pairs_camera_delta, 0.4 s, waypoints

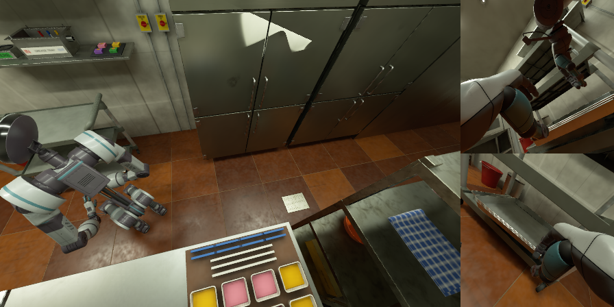R -1365 315 1677, -13 43 89, -53 -79 30, 18, tips 21 39 153, 30 77 154, 6 77 155. L -1438 462 1595, -51 -45 73, 16 79 60, 78, tips 21 -8 153, 30 -107 155, 6 -107 155. Base. Camera 1941, 3 -57 -82

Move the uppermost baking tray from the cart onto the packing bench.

R: position x=+0 y=+0 z=+0 rotation rx=+0.1 ry=+0.0 rz=+0.0 grip=-1 thumb thumb_x=+1 thumb_y=-1 thumb_z=+1 index index_x=+0 index_y=+0 index_z=+1 middle middle_x=+0 middle_y=+0 middle_z=-1 | L: position x=+0 y=+0 z=+0 rotation rx=+0.0 ry=+0.1 rz=+0.0 grip=-1 thumb thumb_x=+0 thumb_y=+0 thumb_z=+0 index index_x=+0 index_y=+1 index_z=+0 middle middle_x=+0 middle_y=+0 middle_z=+0 | base forward=+33 left=+57 turn_left=-7.4
